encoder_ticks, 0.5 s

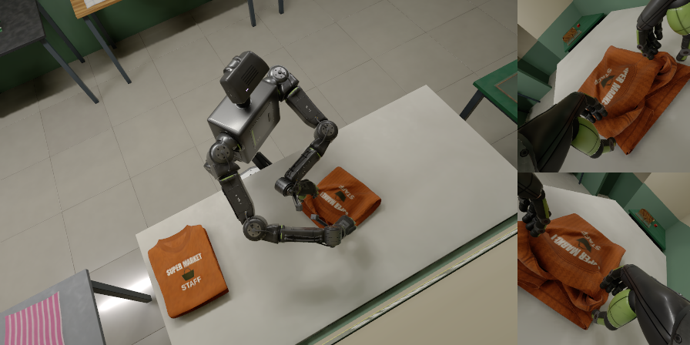R joints 62 32 -64 66 93 -67 -55, 563 -142 65, -1 -1 -100, 21 98 -1, 42, tips 15 18 124, 21 76 125, 4 75 125, -12 76 122, -27 78 109. L joints 73 -13 -100 85 58 -115 154, 370 -87 68, 1 -1 -100, -57 -82 1, 42, tips 15 -18 124, 21 -75 125, 4 -75 125, -12 -76 122, -28 -78 109. Torso joints 443. Base. Camera 621 -599 1479, -33 32 -89, 84 54 -12
2749,2408,1322,2801,3109,1290,1424,42,15,18,124,21,76,125,4,75,125,-12,76,122,-27,78,109,2880,1899,905,3018,2707,735,3800,42,15,-18,124,21,-75,125,4,-75,125,-12,-76,122,-28,-78,109,443,0,0,2048

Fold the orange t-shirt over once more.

2789,2390,1318,2827,3098,1273,1489,42,15,18,124,22,75,125,4,76,125,-13,76,122,-27,78,109,2960,1963,906,3132,2752,746,3773,42,15,-18,124,21,-75,125,4,-76,125,-12,-76,121,-28,-78,109,443,0,0,2048
